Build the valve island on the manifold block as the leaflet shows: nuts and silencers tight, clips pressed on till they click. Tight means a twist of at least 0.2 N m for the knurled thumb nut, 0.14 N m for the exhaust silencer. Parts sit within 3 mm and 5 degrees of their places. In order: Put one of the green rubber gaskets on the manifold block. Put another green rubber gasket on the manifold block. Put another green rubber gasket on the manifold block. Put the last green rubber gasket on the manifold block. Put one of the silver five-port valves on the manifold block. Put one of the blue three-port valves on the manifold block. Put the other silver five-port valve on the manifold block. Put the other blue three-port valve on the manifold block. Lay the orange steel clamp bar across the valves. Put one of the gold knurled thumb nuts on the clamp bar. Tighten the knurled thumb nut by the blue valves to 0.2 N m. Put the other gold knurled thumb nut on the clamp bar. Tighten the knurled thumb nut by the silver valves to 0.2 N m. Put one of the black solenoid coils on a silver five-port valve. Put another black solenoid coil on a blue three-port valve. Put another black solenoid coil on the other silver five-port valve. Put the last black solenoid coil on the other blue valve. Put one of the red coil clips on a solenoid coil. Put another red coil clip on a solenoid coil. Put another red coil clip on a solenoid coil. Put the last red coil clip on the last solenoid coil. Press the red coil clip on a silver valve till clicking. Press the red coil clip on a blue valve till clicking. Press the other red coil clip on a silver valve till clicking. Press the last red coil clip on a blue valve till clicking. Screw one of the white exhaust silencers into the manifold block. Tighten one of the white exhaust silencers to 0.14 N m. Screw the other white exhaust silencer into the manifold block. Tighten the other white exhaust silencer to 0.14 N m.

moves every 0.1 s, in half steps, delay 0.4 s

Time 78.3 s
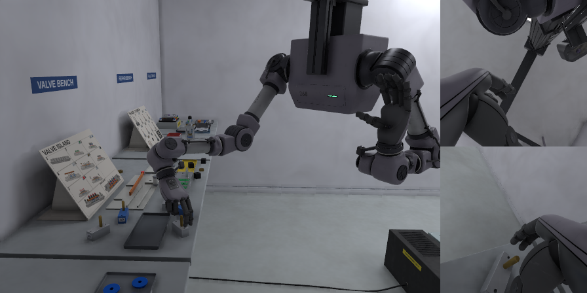C514 R467623491501600501560500420083t515498624i525596626m505596625r489540566l473538560e518565546 L597516450429438468444578474096t515512623i526395624m505394625r484394622l460398603e678568507

hold
hold
Rt500503500i500499500m500498500
Rt500506500i500495500m500495500
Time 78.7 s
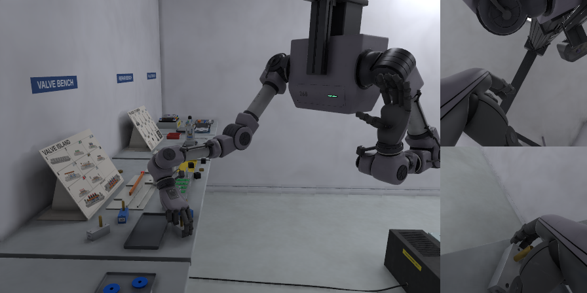C514 R467631491501600501560500420083t515498624i525596626m505596625r489540566l473538560e516563545 L597516450429438468444578474096t515512623i526395624m505394625r484394622l460398603e678568507

Rt500506500m500495500
Rt500506500i500496500m500495500
Rt500506500i500495500m500495500
Rt500506500m500495500
Rt499500500i500495500m500495500
Rt500505500i500498500m500498500
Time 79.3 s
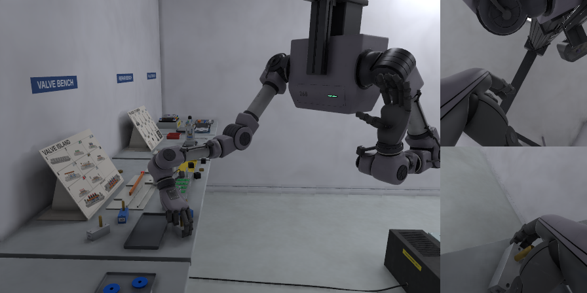C514 R467631491500600500560500420074t515503624i525592626m505592625r489540566l473538560e517563545 L597516450429438468444578474096t515512623i526395624m505394625r484394622l460398603e678568507

Rt500516499i500494500m500494499r500500498l500500498
Rt502526498i499491500m500490499r500500497
Rt502527497i499489500m500488498l500500497
Rt502527497i499487500m500486498r500500497
Rr500500497l500500498
Ri499486499l500500498
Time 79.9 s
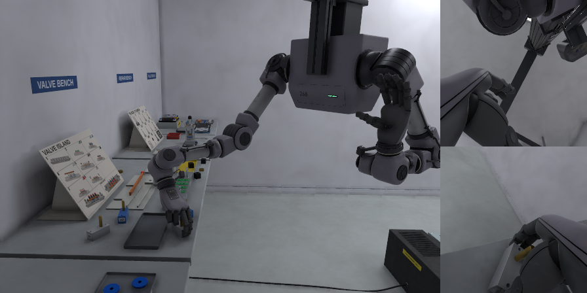C514 R467631491500600500560500420066t515507624i524587625m505588625r489540565l473538559e517563545 L597516450429438468444578474096t515512623i526395624m505394625r484394622l460398603e678568507

Rr500500497l500500498
R500498500
R500484500r500501497l500501498
R500466500
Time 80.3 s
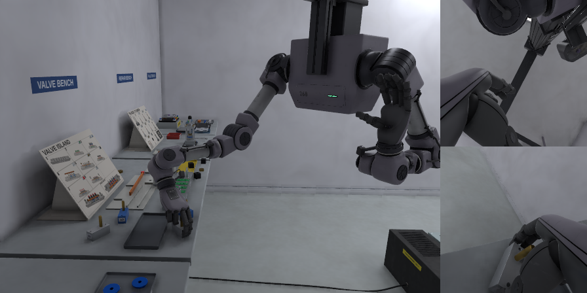C514 R467631491501600500560500420065t515508624i524587626m505587625r489540561l473538556e517563545 L597516450429438468444578474096t515512623i526395624m505394625r484394622l460398603e678568507

R497440499
R496422505500502500500t503528496r500501498l500501498
R485430527500512500500
R474450556500524500500
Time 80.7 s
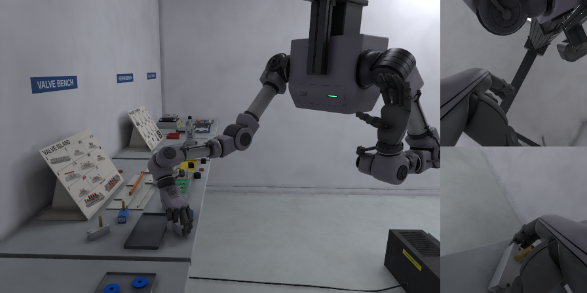C514 R467628491500600500560500420064t515508624i524587625m505587625r488541558l473538554e517564546 L597516450429438468444578474096t515512623i526395624m505394625r484394622l460398603e678568507

R463476578499532498500
R458494585499534498500
R456500586500536500500
R457500583500536500500
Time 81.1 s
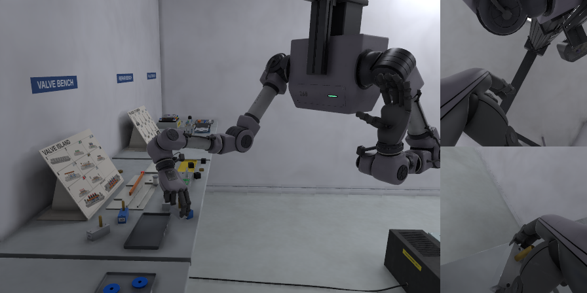C514 R465614494500600500555500417064t515508624i524587625m505587625r488542556l472539551e518567549 L597516449429438468444578474096t515512623i526395624m505394625r484394622l460398603e678568507

R458500585500536500500
R455500589500536500500
R457500588500536500500
R456500586500536500500
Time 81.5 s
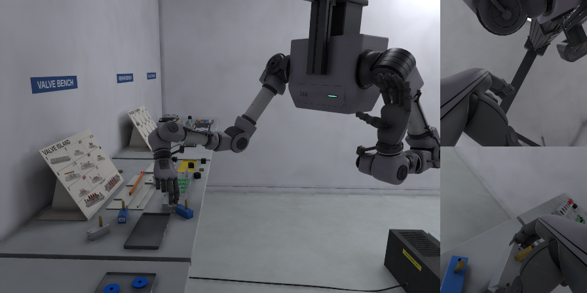C514 R455612513500600500531500405064t515508624i524587625m505587625r488542556l472539551e516571567 L597516450428438468444578474096t515512623i526395624m505394625r484394622l460398603e678568507

R456500586500536500500
R458498585500536500500
R457500588500536500500
R458500585500536500500
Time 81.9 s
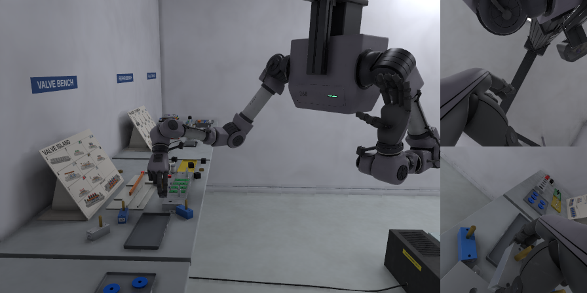C514 R446612532500600500504500400064t515508624i524587625m505587625r488542556l472539551e514570587 L597516450428438468444578474096t515512623i526395624m505394625r484394622l460398603e678568507

R459500584501536502500
R464500579501536502500
R481500556500536500500
R499500532500536500500
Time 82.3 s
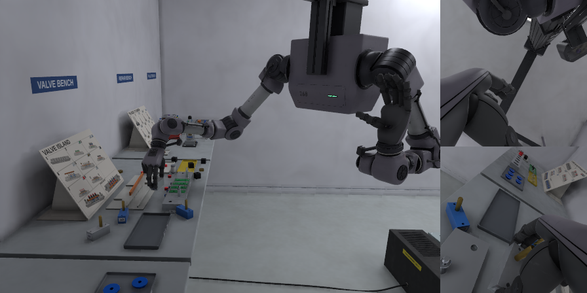C514 R436612551501600500476500403064t515508624i524587625m505587625r488542556l472539551e513566604 L597516450428438468444578474096t515512623i526395624m505394625r484394622l460398603e678568507

R518500513501536502500
R528500501501536502500
R530500497500536500500
R529500495500536500500
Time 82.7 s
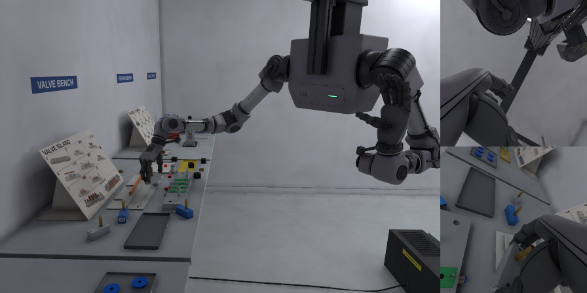C514 R430612565501600500450501413064t515508624i524587625m505587625r488542556l472539551e514560617 L597516450429438468444578474096t515512623i526395624m505394625r484394622l460398603e678568507

R529500495500536500500
R529500495500534500500
R529500495500536500500
R530500497500536500500
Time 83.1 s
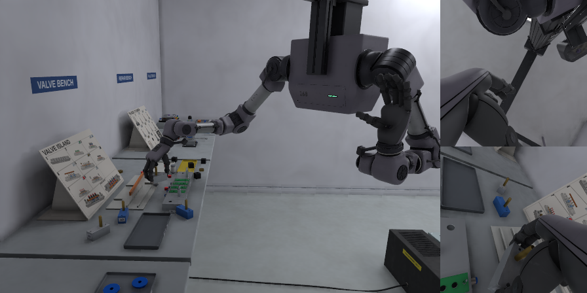C514 R435612566501600500428501430064t515508624i524587625m505587625r488542556l472539551e521562623 L597516450429438468444578474096t515512623i526395624m505394625r484394622l460398603e678568507

R530500497500536500500
R530500497500536500500
R531498494500536500500
R529498495500536500500
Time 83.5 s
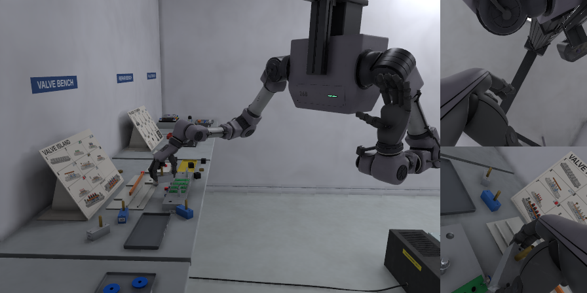C514 R442612565500600500412500452064t515508624i524587625m505587625r488542556l472539551e530567623 L597516450429438468444578474096t515512623i526395624m505394625r484394622l460398603e678568507

R530500497502536499500
R528504496502534499500
R520518496500524500500
R512530498500514500500
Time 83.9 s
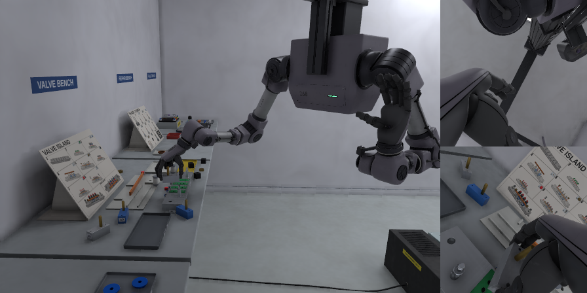C514 R449612564500600499402500479064t515508624i524587625m505587625r488542556l472539551e538572619 L597516450429438468443578474096t515512623i526395624m505394625r484394622l460398603e678568507

R505524502
hold
hold
hold
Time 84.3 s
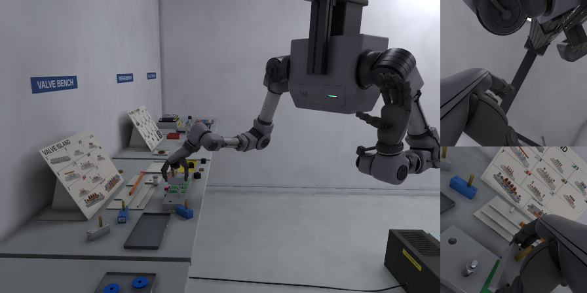C514 R454614564500600499400500500064t515508624i524587625m505587625r488542556l472539551e546578610 L597516450429438468443578474096t515512623i526395624m505394625r484394622l460398603e678568507

R500506500503500501500
R501514502505500504500
R503514501
R503512501
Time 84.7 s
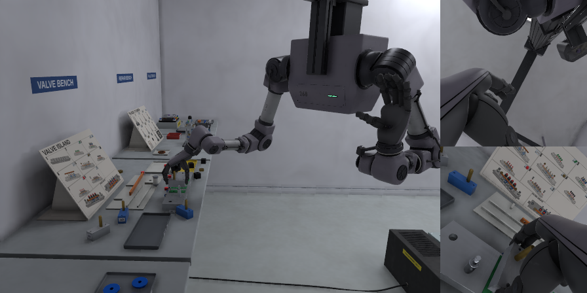C514 R455616564500600499400500502064t515508624i524587625m505587625r488542556l472539551e547579608 L597516450429438468443578474096t515512623i526395624m505394625r484394622l460398603e678568507

R498510501
R498508501
R500504500
hold
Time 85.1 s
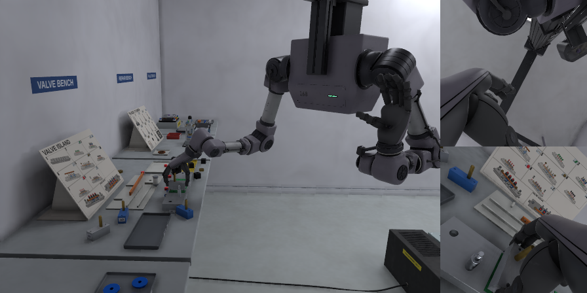C514 R455619564498600501400498502064t515508624i524587625m505587625r488542556l472539551e549580607 L597516450429438468444578474096t515512623i526395624m505394625r484394622l460398603e678568507

hold
hold
R500506500
R500512500
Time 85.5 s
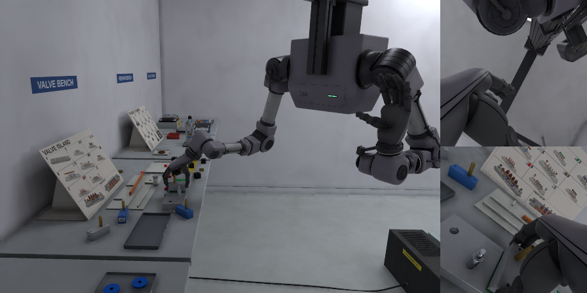C514 R455621564498600502400498502064t515508624i524587625m505587625r488542556l472539551e550580606 L597516450429438468444578474096t515512623i526395624m505394625r484394622l460398603e678568507

R500510500
hold
hold
Rt502520498i499490500m500490499r500501500l500501500
Rt501507500i500497500m500496500
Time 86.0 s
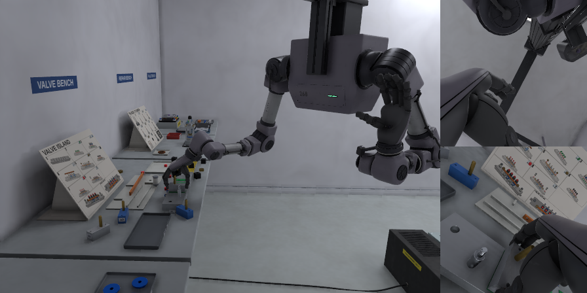C514 R455622564498600501400498502064t515508624i524587625m505587625r488542556l472539551e550580606 L597516450429438468444578474096t515512623i526395624m505394625r484394622l460398603e678568507

Rt500499500i500501500m500501500r500499500l500499500
Rr500499500l500499500
Ri500501500m500501500
Rt500499500i500501500m500501500
Rt500498500i500503500m500503500
Rt500492500i501506500m500506500r500499503l500499502
Rt500494500r500499505l500499505
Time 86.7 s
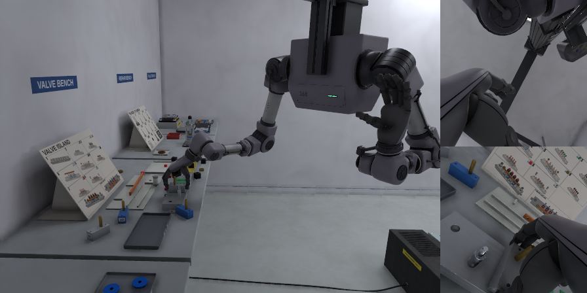C514 R455623564498600501400498502068t515506624i524589625m505589625r488542556l473539551e550580606 L597516450429438468444578474096t515512623i526395624m505394625r484394622l460398603e678568507

Rt500497500i500502500m500502500r500499508
R500496500i500499500m500499500r500499506l500499505
R500476500r500500505l500500504
R500454500l500500503
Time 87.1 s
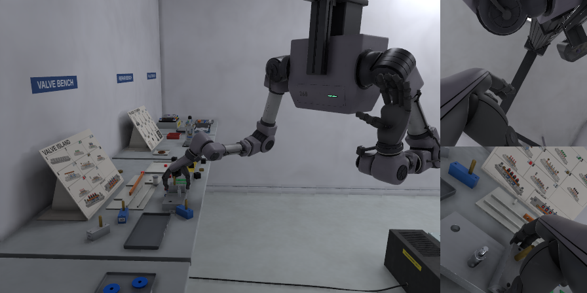C514 R455623564498600501400498502077t515501624i525593625m505593625r488541557l473538552e550580606 L597516450429438468444578474096t515512623i526395624m505394625r484394622l460398603e678568507

R498444501
R499448498
R499468498
R500488500
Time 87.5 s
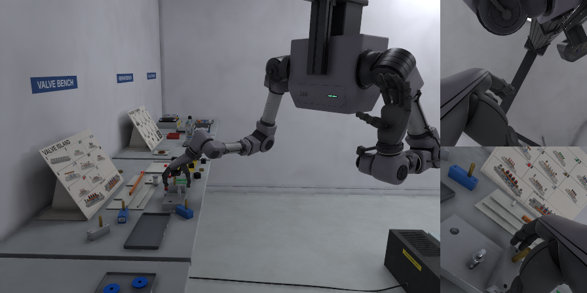C514 R455619564498600501400498502079t515500624i525594625m505593625r489540565l473538559e550580607 L597516450429438468444578474096t515512623i526395624m505394625r484394622l460398603e678568507

hold
hold
hold
hold
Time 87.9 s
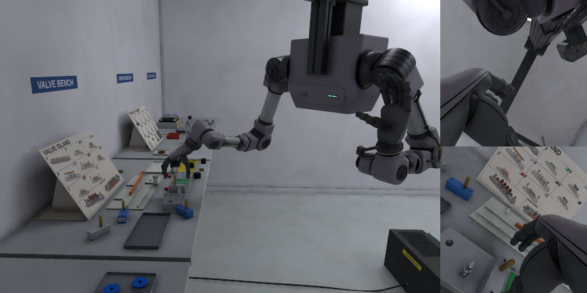C514 R455610564498600501400498502079t515500624i525594625m505593625r489540566l473538559e547579609 L597516450429438468443578474096t515512623i526395624m505394625r484394622l460398603e678568507

R501474497500498500500t500504500i500496500m500497500
R501450490500494500500t500508500i499493500m500493500
R507460471500484500500t500510500i499490500m500490500
R513484449499472498500t500511500i499489500m500489500
R517496440499466498500t500511500i499489500m500489500
R516498441499468498500t500501500i500499500m500499500
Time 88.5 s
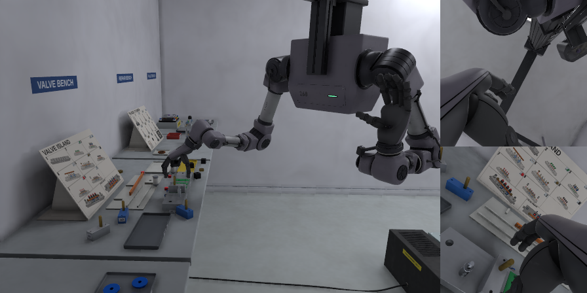C514 R455608564498600501400498501077t515500624i525593625m505593625r489540566l473538559e546579609 L597516450429438468444578474096t515512623i526395624m505394625r484394622l460398603e678568507

R516500441499468498500t500509499i500496500m500496499r500500499l500500499
R516502441499468498500t499500500m500497500r500500501l500499500
R517500440499466498500t500504500i500495500m500495500
R516500441499466498500t500504500m500498500r500500501l500500501
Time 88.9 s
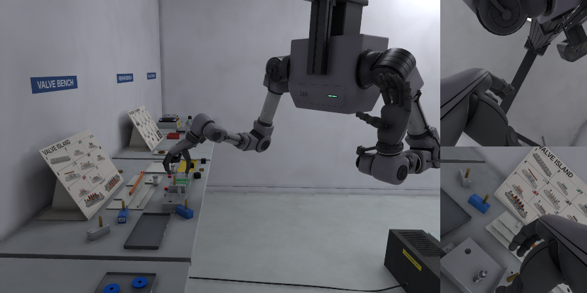C514 R457603555498600501402498483052t515513624i523580625m505580626r489540566l473538559e546580604 L597516450429438468444578474096t515512623i526395624m505394625r484394622l460398603e678568507

R516500441499468498500t501515498i499493499m500494498r500500497l500501498
R517500443499468498500t500501500i500499500m500499500r500500499l500501500
R516500441499468498500i500501500
R514504447499470498500r500500502
